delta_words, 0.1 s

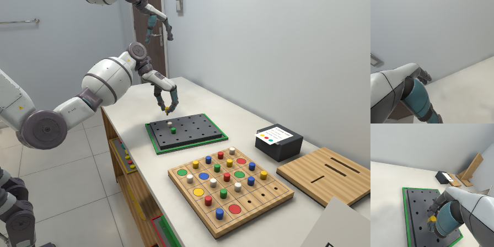R -94 412 937, 0 100 1, 92 0 -39, 9, tips 22 45 152, 34 74 154, 8 74 154. L -140 172 1278, 0 100 0, -77 0 -64, 119, tips 22 14 152, 30 -130 154, 6 -130 154. Camera 512, -1 47 88, 100 3 0

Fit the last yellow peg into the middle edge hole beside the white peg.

R right 23 up 15 near 44 cw 2 close 9t501515495i499493498m500491497 L near 1
